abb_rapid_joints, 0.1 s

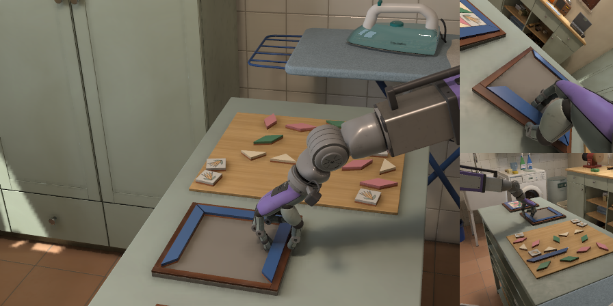R joints -24 73 90 -13 -45 26, 633 248 28, -12 -1 -99, 99 9 -12, 31, tips 15 25 122, 23 71 123, 6 71 123, -8 31 78, -18 32 69. Torso joints 706. Base. Camera 285 1260 814, 35 -80 -48, -92 -38 -4
MoveAbsJ [-24.3,73.2,90.4,-13.2,-45.3,26.0], vmax, fine, tool0;
g_MoveTo 31.2;
Set_thumb [14.9,25.0,121.9];
Set_index [23.5,71.3,122.6];
Set_middle [6.5,71.3,122.7];
Set_ring [-8.4,31.3,78.2];
Set_little [-17.5,32.0,69.3];
Set_torso [706.5];
Set_base [0.0,0.0,0.0];

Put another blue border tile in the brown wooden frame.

MoveAbsJ [-24.2,73.6,92.1,-13.1,-45.7,25.8], vmax, fine, tool0;
g_MoveTo 30.5;
Set_thumb [14.7,25.1,121.9];
Set_index [23.4,70.8,122.5];
Set_middle [6.4,69.8,122.6];
Set_little [-17.3,32.2,69.7];
Set_base [0.0,0.2,0.0];
